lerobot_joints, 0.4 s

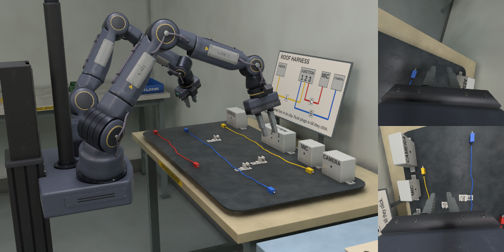R joints -31 48 -45 72 1 56 88, 612 -234 137, 20 -20 -96, -98 -3 -20, 28. L joints 5 31 2 94 108 -52 -31, 565 380 125, 33 51 -79, 86 19 48, 28. Torso joints 526. Base. Camera -173 -1608 572, 33 91 -25, 94 -35 -3
{"right_j1.pos": -31.4, "right_j2.pos": 47.9, "right_j3.pos": -45.1, "right_j4.pos": 72.4, "right_j5.pos": 0.7, "right_j6.pos": 56.4, "right_j7.pos": 88.3, "right_grip.pos": 25, "left_j1.pos": 5.2, "left_j2.pos": 30.7, "left_j3.pos": 2.5, "left_j4.pos": 93.9, "left_j5.pos": 107.9, "left_j6.pos": -51.7, "left_j7.pos": -31.4, "left_grip.pos": 25, "t1.pos": 526.2, "forward.pos": 0.0, "left.pos": 0.0, "turn_left.pos": 0.0}

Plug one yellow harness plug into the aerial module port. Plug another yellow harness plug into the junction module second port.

{"right_j1.pos": -28.9, "right_j2.pos": 62.5, "right_j3.pos": -50.1, "right_j4.pos": 60.9, "right_j5.pos": -3.7, "right_j6.pos": 56.3, "right_j7.pos": 95.3, "right_grip.pos": 25, "left_j1.pos": 2.8, "left_j2.pos": 49.1, "left_j3.pos": 5.0, "left_j4.pos": 69.4, "left_j5.pos": 113.0, "left_j6.pos": -63.8, "left_j7.pos": -48.7, "left_grip.pos": 25, "t1.pos": 526.2, "forward.pos": 0.0, "left.pos": 0.1, "turn_left.pos": 0.0}
